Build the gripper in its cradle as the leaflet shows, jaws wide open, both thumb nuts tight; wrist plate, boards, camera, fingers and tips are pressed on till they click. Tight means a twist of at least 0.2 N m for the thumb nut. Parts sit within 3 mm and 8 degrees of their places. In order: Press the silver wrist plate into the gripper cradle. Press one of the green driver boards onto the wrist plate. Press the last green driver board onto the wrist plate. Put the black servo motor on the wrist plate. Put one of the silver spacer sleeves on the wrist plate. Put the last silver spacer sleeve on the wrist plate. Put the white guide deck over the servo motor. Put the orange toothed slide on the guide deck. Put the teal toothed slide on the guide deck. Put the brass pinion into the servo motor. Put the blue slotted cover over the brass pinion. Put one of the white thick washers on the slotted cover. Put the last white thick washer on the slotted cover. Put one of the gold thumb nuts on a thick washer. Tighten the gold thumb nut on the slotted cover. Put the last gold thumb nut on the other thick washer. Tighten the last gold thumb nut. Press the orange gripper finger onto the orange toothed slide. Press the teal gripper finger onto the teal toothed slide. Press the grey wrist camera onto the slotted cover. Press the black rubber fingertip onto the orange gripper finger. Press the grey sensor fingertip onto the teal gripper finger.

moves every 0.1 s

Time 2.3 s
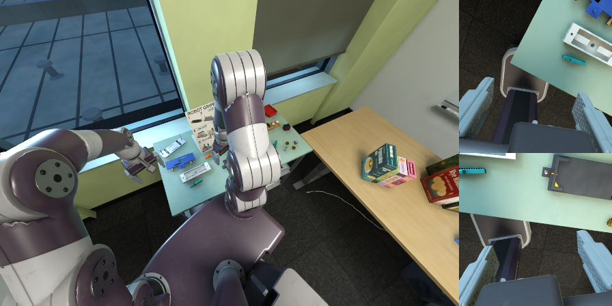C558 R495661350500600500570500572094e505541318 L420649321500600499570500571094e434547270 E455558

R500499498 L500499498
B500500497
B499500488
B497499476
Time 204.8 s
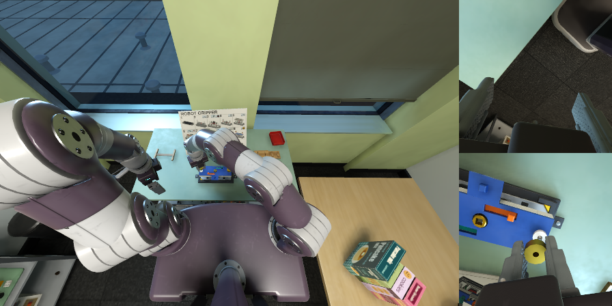C558 R460700352501600499412501452024e497593318 L431645311500600499549499413094e451532273 E500558

R495514501501495501500
R500508500501498501500
hold
hold
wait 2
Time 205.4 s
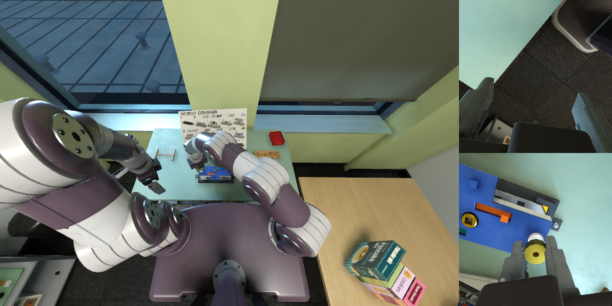C558 R459703352500600500414500450024e495597318 L431645311500600499549499413094e451532274 E500558

hold
hold
R502499499
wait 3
R500501500
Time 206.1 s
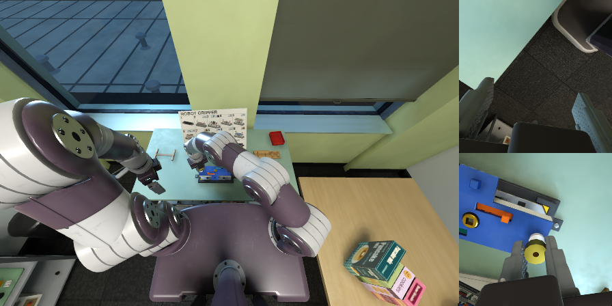C558 R459703352500600500414500450024e495597318 L431645311500600499549499413094e451532273 E500558

R500504500500500501500
R501504500
R501502499
R501501499
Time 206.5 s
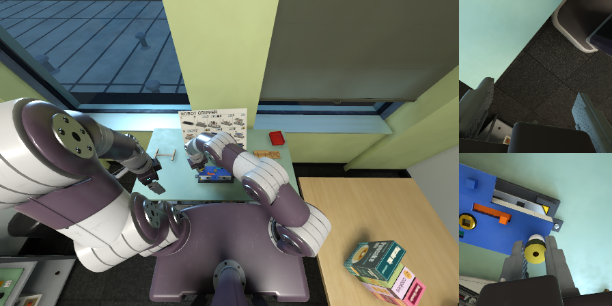C558 R459705352500600500414500450023e495598318 L431645311500600499549499413094e451532273 E500558

R502500499
R502499498
R502499497
R501500498
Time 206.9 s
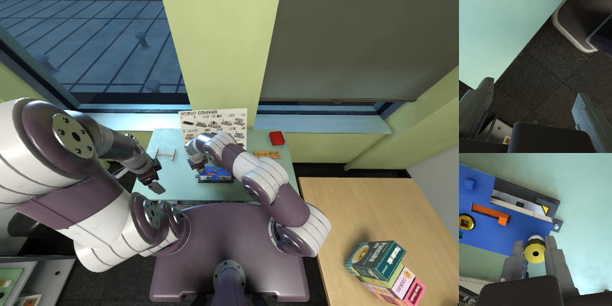C558 R459705352500600500414500450023e496598318 L431645311500600499549499413094e451532273 E500558

hold
R501501498
R502502499
hold
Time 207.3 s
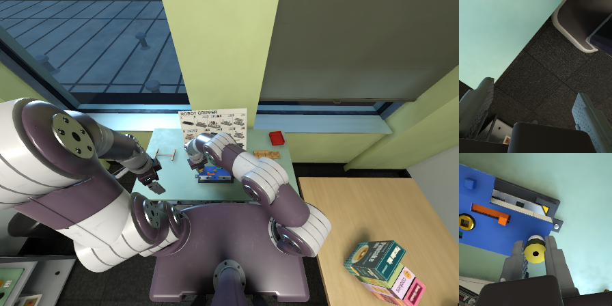C558 R459705353500600500414500450023e495599319 L431645311500600499549499413094e451532274 E500558

hold
R501501499500523500500
R501501499500546500500
R501501499500555500500
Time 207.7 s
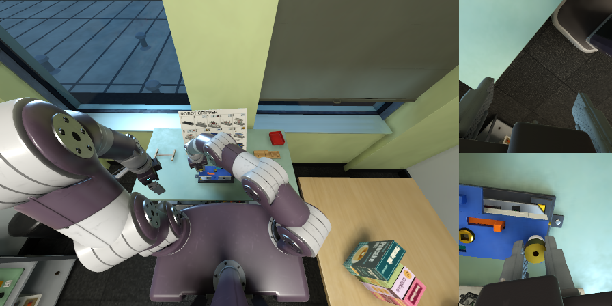C558 R459705353500600500402500479023e495599319 L430645311500600499549499413094e451532274 E500558

R501501499500556500500
R501501499499556500500
R501501499499557500500
R500501499500557500500
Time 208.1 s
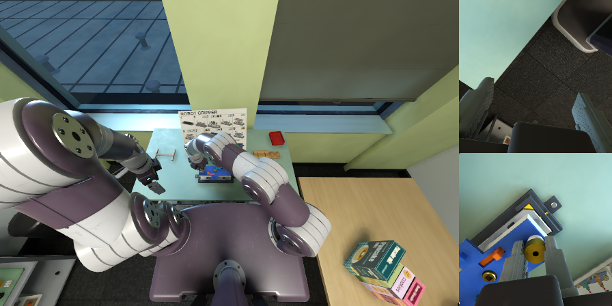C558 R459705353500600500418500557023e495599319 L430645311500600499549499413094e450532274 E500558

R500501499500556500500
R500501499500556500500
R500501500500557500500
R500501500500557500500
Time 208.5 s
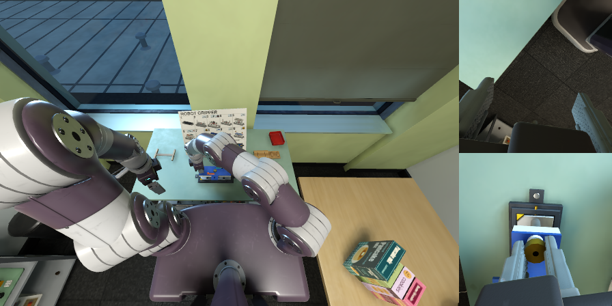C558 R459705353500600500486500599023e495599319 L430645311500600499549499413094e450532274 E500558

R499501500500557500500
R499501500500557500500
R499500500500557501500
R499500501500556501500
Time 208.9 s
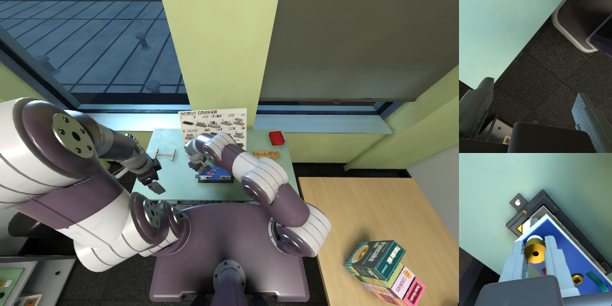C558 R459705352500600500563500578023e495599319 L430645311500600499549500413094e450532274 E500558

R499501501500557500500
R500501501500556500500
R500501501500556501500
R500501501500557500500
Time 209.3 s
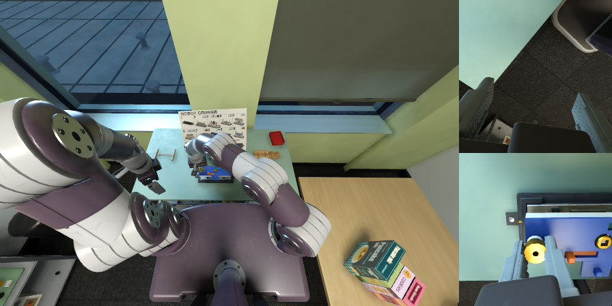C558 R459705352500600499600500507023e495599319 L430645311500600499549500413094e451532274 E500558

R500501501500556500500
R500500501500556500500
R500501501500557500500
R501501501500557500500
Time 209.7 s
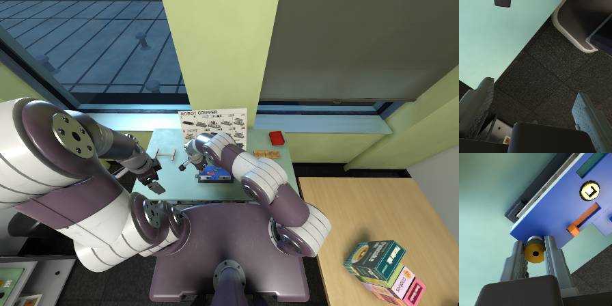C558 R459705352500600499574499432023e495599319 L430645311500600499549499413094e451532274 E500558

R501500501500557500500
R501499501500556500500
R501497501500556500500
R501497501500557500500
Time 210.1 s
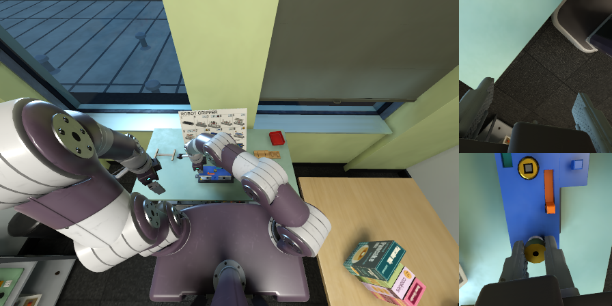C558 R459705352500600499501499400023e495599319 L431645311500600499549499413094e451532274 E500558

R501497501500553500500
R501497500500533500500
R501496500500513500500
hold
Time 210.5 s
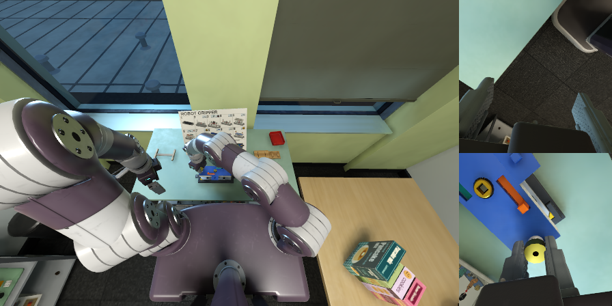C558 R459705352500600499452499412023e495599318 L431645311500600499549499413094e451532273 E500558

hold
R501497500500500500510
hold
hold
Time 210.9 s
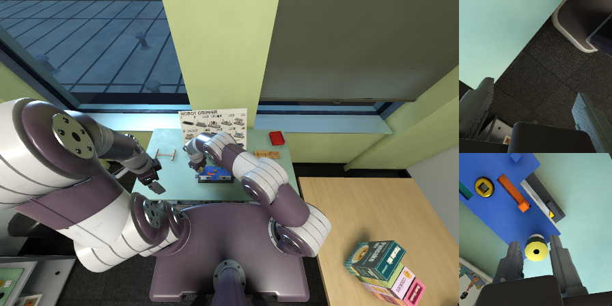C558 R459705353500600500452499412033e495598319 L431645311500600499549499413094e451532273 E500558

hold
R501499499500496500500
R501500499500477500500
R502501498500456500500
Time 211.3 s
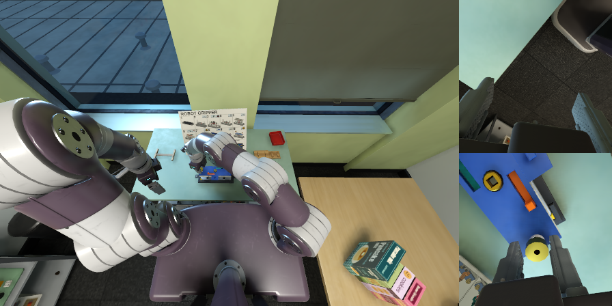C558 R459705353500600499473499404033e495598319 L431645311500600499549499413094e451532274 E500558

R502501498500444500500
R501499499500443500500
R500499499500443500500
R501499499500442501500
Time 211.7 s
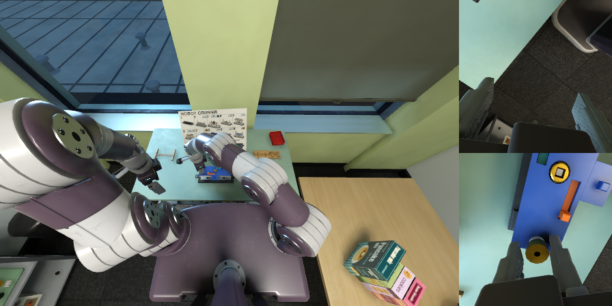C558 R459705352500600499554499416033e495599319 L431645311500600499549499413094e451532273 E500558

R501499499500442501500
R501499499500442500500
R501499499500442500500
R501499499500442500500
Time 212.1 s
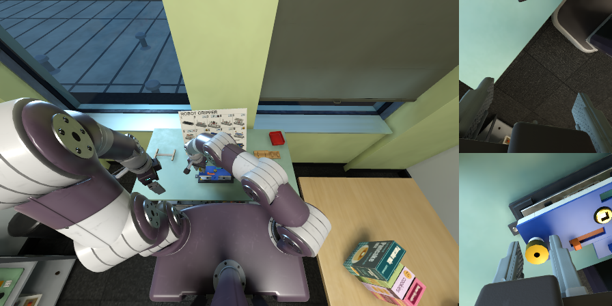C558 R459705352500600499599500484033e495599319 L431645311500600499549499413094e451532274 E500558

R501499499500442500500
R501499499500443500500
R501499499500443500500
R501499499500442501500
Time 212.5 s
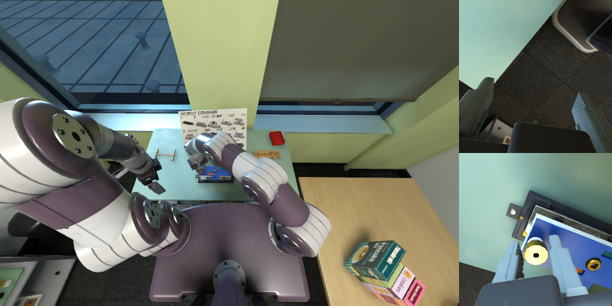C558 R459705352500600499578500563033e495599319 L431645311500600499549499413094e451532274 E500558

R501499499500442501500
R501499499500442500500
R501499499501442500500
R501499499501443500500
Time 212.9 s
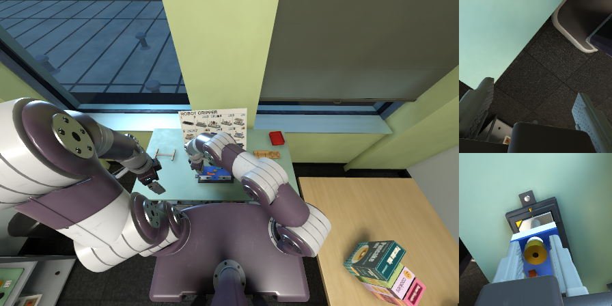C558 R459705352500600500504500600033e495599319 L431645311500600499549499413094e451532273 E500558

R501499499500442500500
R501499499500442500500
R501499500500443500500
R501499500500443500500
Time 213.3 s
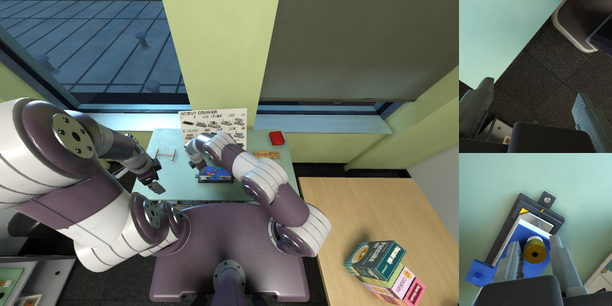C558 R459705352500600499427501569033e495599319 L431645311500600499549499413094e451532274 E500558

R501499499500442501500
R501499499500443501500
R501499499501442500500
R501499499501446500467
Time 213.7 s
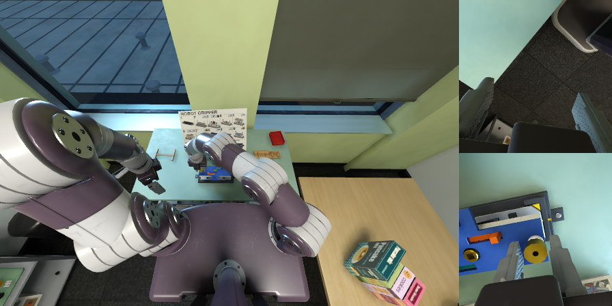C558 R459705352500600500400500492030e495599319 L431645311500600499549499413094e451532273 E500558

R500499499500466500500
hold
hold
R501499499500504501500
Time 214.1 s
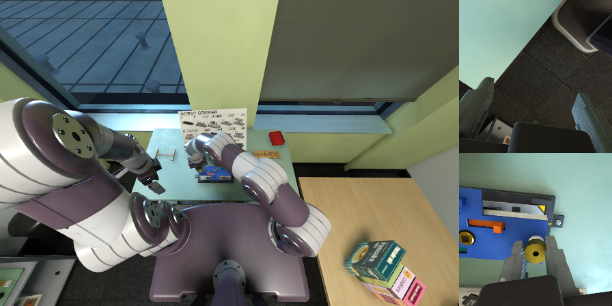C558 R459705352500600500404500472024e495599319 L430645311500600499549499413094e451532274 E500558

R501499499500524501500
R501499499500545500500
R500499499500556500500
R500499499500557500500
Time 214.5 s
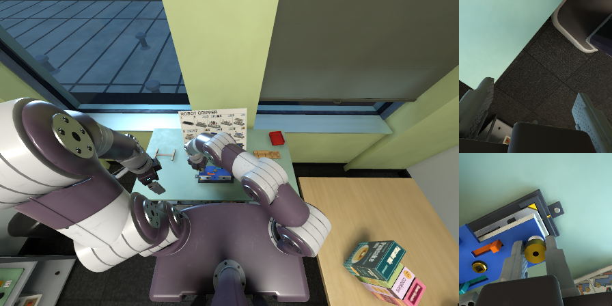C558 R459705352500600500406500535024e495599319 L430645311500600499549499413094e451532274 E500558

R500499499500557500500
R500499499500558500500
R500499499500558500500
R500499500500558500500
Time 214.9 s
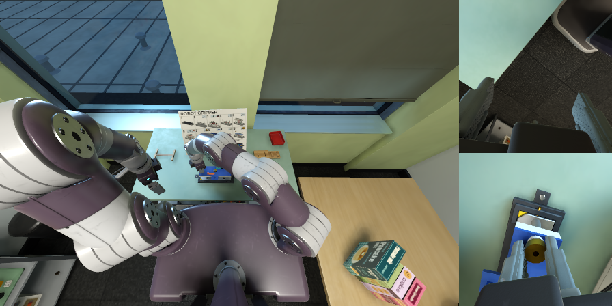C558 R459705352500600500464500593024e495598319 L430645311500600499549499413094e451532274 E500558

R500499500500558500500
R500499500500558500500
R500499500500558500500
R500499500500558500500
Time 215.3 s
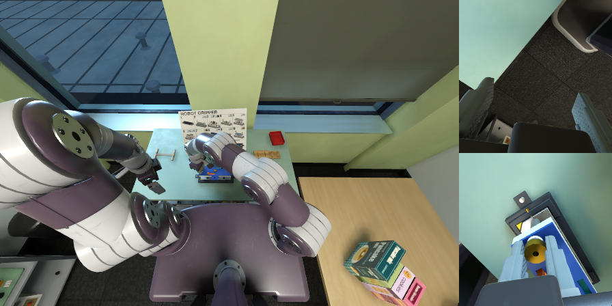C558 R459705352500600499547500588024e495598319 L430645311500600499549499413094e451532274 E500558

R500499500500558500500
R500499500500558500500
R500499501500557500500
R500499501500557500500
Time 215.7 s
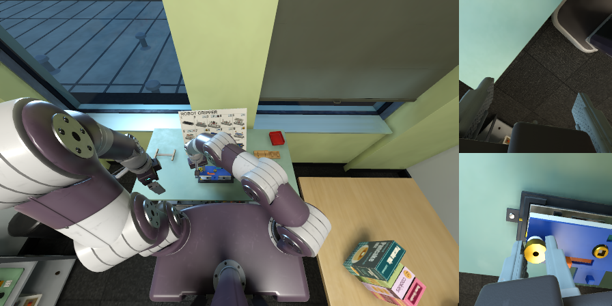C558 R459705352500600499597500524024e495599319 L430645311500600499549499413094e451532274 E500558

R500499501501557500500
R500499501501558500500
R500499501500557500500
R501499501500558500500
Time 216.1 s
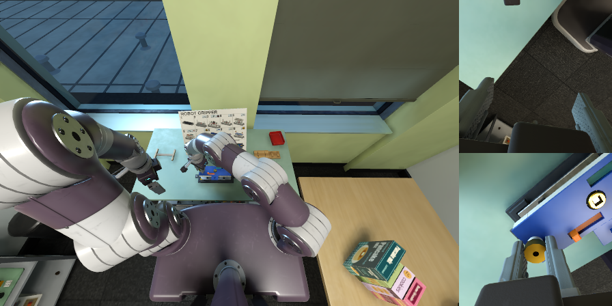C558 R459705352500600499582500443024e495599319 L430645311500600499549499413094e451532274 E500558

R501499501500558500500
R501499501500557500500
R501499500500558500500
R501499500500558500500
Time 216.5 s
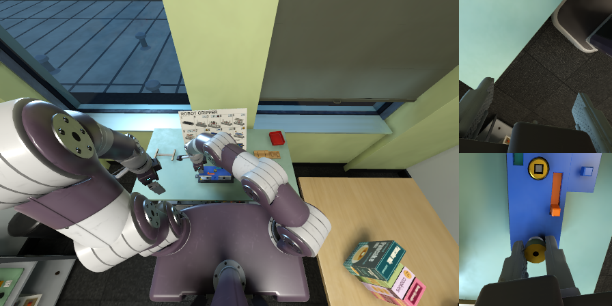C558 R459705352500600500512500401024e495598319 L431645311500600499549499413094e451532274 E500558

R501499500500558500500
R501499500500554500500
R501499500500534500500
hold
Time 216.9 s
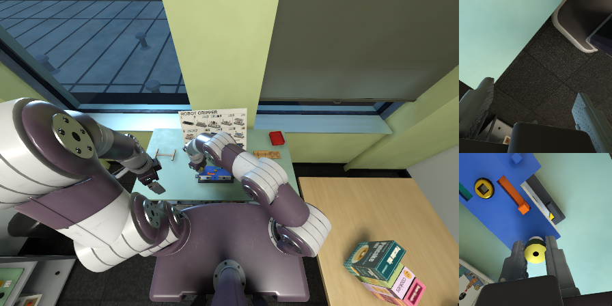C558 R459705352500600500452500412024e495598319 L431645311500600499549499413094e451532274 E500558

R501499500500502500500
hold
hold
R501499500500500500510
R501499500500500500509
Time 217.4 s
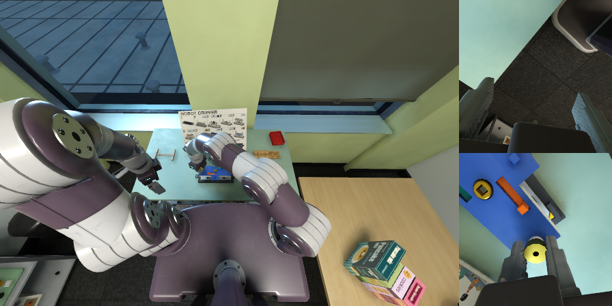C558 R459705353500600500451500413034e495598319 L431645311500600499549499413094e451532274 E500558

hold
hold
R501499498500496500500
R501499498500476500500
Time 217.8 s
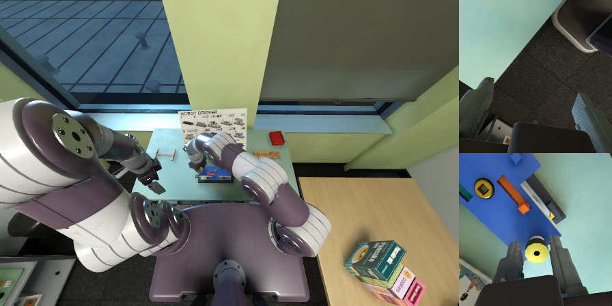C558 R459705352500600500453500412033e495598319 L431645311500600499549499413094e451532273 E500558

R501499499500455500500
R501499499500445500500
R501499499500442500500
R501499499500441500500
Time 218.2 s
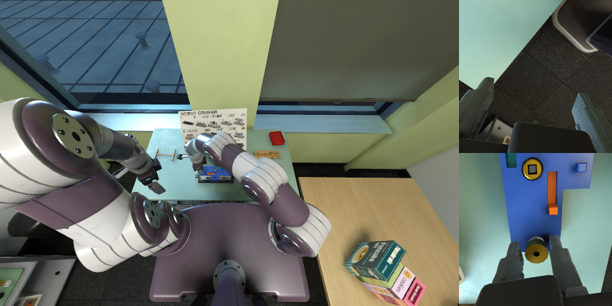C558 R459705352500600500525500403033e495598319 L431645311500600499549499413094e451532273 E500558

R501499499500442500500
R501499499500442500500
R501499499500443500500
R501499499500442500500
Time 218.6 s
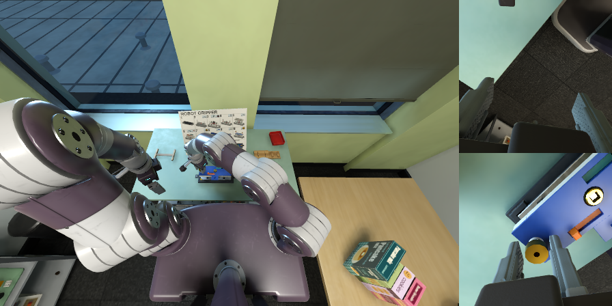C558 R459705352500600500589500455033e495598319 L431645311500600499549499413094e451532274 E500558

R501499499500442500500
R501499499500442500500
R501499499500442500500
R501499499500442500500
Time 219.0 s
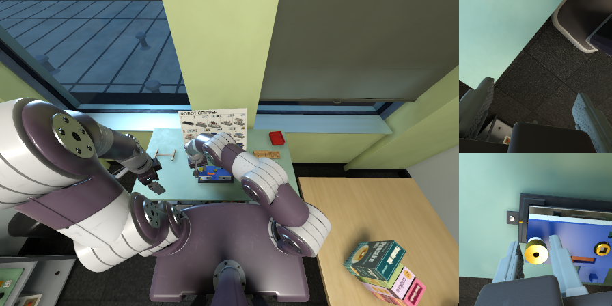C558 R459705352500600500593500538033e495598319 L431645311500600499549499413094e451532274 E500558

R500499499500442500500
R500499500500443500500
R501499499500442500500
R502499499500442500500
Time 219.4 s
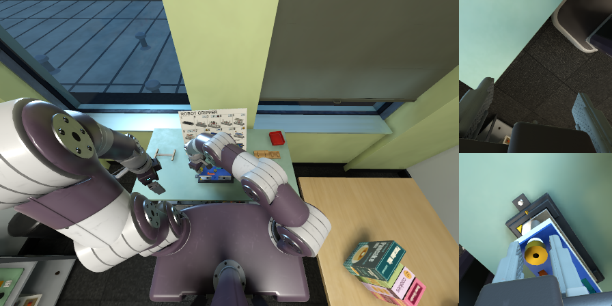C558 R459705352500600500533500594033e495599319 L431645311500600499549499413094e451532274 E500558

R501499499500442500500
R501499499500442500500
R501500499500442500500
R501499499500443500500
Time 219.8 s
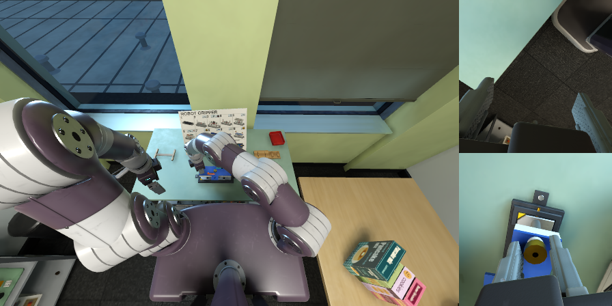C558 R459705352500600499450501587033e495599319 L431645311500600499549499413094e451532274 E500558

R501499499500443500500
R501499499500442501500
R501499499500446501467
R501499500501465500500
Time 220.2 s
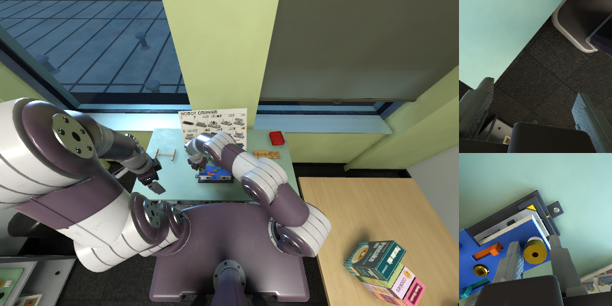C558 R459705352500600499402500522028e495599319 L431645311500600499549499413094e451532273 E500558

R501499499501487500500
hold
R500499500500505500500
R500499500500524500500
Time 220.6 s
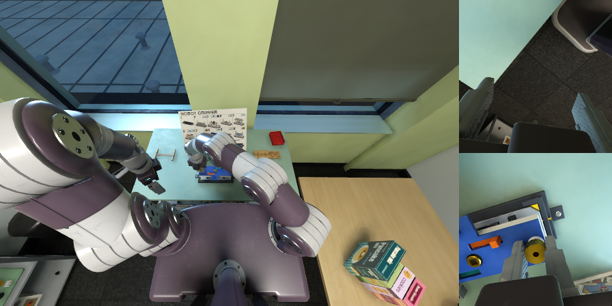C558 R459705352500600500401500513024e495599319 L430645311500600499549499413094e451532274 E500558

R500499499500545500500
R500499499500556501500
R500499499500559500500
R500499499500559500500
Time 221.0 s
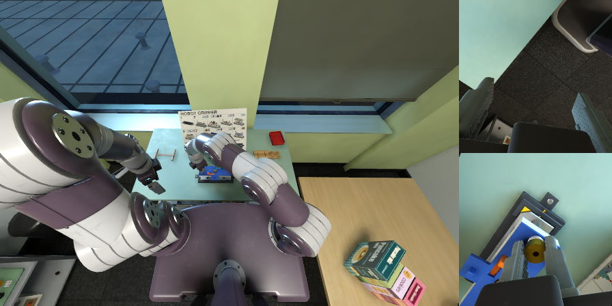C558 R459705352500600499435501576023e495599319 L430645311500600499549499413094e451532274 E500558

R500499499500559500500
R500499499500560500500
R500499500500559500500
R499499500500559500500
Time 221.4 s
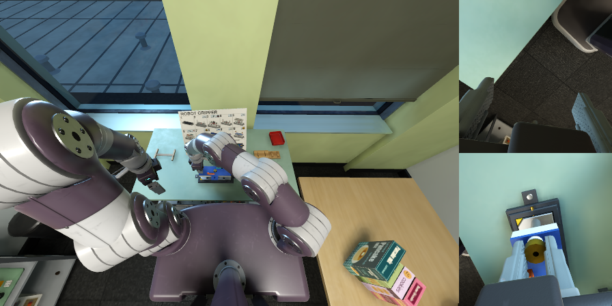C558 R459705352500600499515500599023e495599319 L430645311500600499549499413094e451532274 E500558

R499499500500558500500
R499499500500559500500
R500499500500558500500
R500499500501558500500
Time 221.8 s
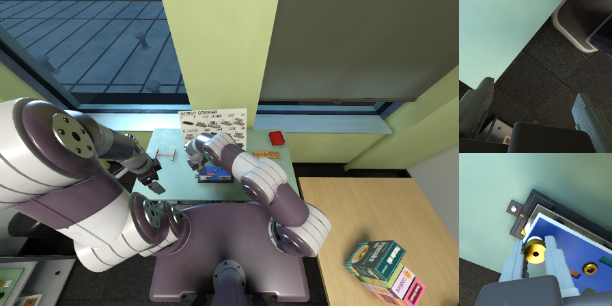C558 R459705352501600499584500555023e495599319 L430645311500600499549499413094e450532274 E500558

R500499500501559500500
R500499500501559500500
R500499500501559500500
R500499500501559500500
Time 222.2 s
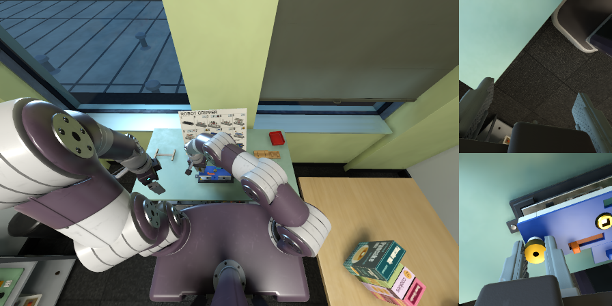C558 R459705352500600499596500473023e495599319 L430645311500600499549499413094e451532274 E500558

R500499500501559500500
R500499500500558500500
R501499500500557500500
R501499500500558500500
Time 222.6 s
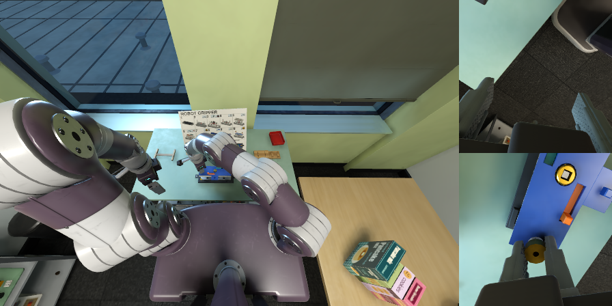C558 R459705352500600499543500410023e495599319 L430645311500600499549499413094e451532274 E500558

R501499500500559500500
R501499500500559500500
R501499500500554500500
R501499500500534500500
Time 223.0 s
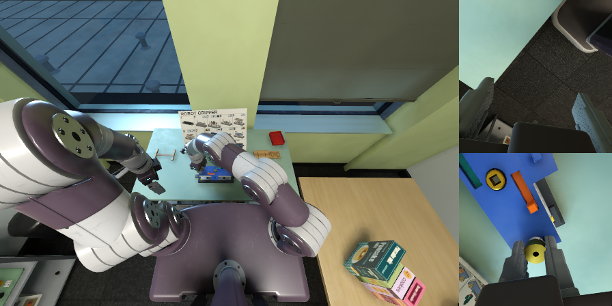C558 R459706352500600500462500407023e495599319 L431645311500600499549499413094e451532274 E500558

R501499499500513500500
hold
hold
R501499499500500500510
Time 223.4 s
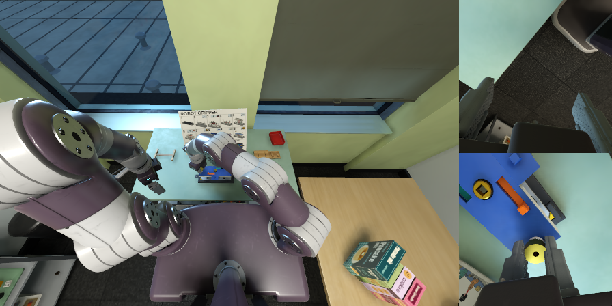C558 R459706352500600500452500412023e495598319 L431645311500600499549499413094e451532273 E500558

hold
hold
hold
R501499499500496500500
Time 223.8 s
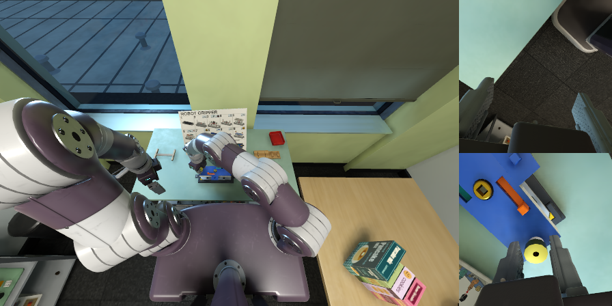C558 R459706352500600500452500412033e495598319 L431645311500600499549499413094e451532274 E500558

R501499499500477500500
R501499499500456500500
R501499499500444500500
R501499499500442500500
